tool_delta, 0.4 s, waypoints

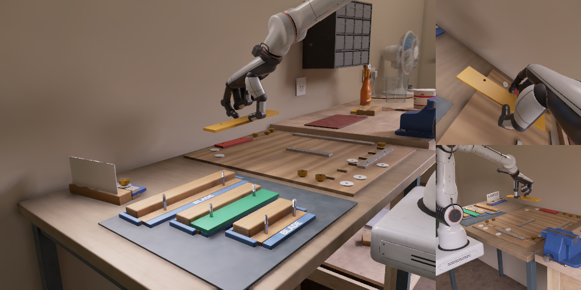R 71 193 1083, 0 100 1, -73 -1 68, 23, tips 24 36 155, 24 96 156, 9 64 89, -15 61 80, -31 59 72. Camera 317, -1 24 97, 100 4 0

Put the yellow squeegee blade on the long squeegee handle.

R632446499501501500485t502518493i503483493m500500500r500500500l501499501
